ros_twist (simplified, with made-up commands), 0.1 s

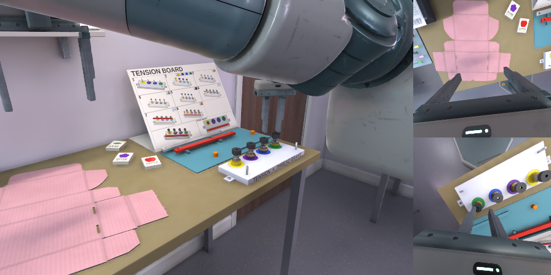R 470 -173 82, 0 0 -100, 47 88 0, 37. L 470 473 271, 0 0 -100, 0 -100 0, 128. Base. Camera -106 539 380, 75 -56 -35, -60 -80 0

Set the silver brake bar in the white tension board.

right_twist: {linear: {x: 0.174, y: 0.148, z: 0.008}, angular: {x: 0.00, y: 0.02, z: 1.36}}
right_gripper: {position: 0.037}
left_twist: {linear: {x: 0.000, y: 0.000, z: 0.000}, angular: {x: 0.00, y: 0.00, z: 0.00}}
left_gripper: {position: 0.128}
cmd_vel: {linear: {x: 0.000, y: 0.000}, angular: {z: 0.00}}
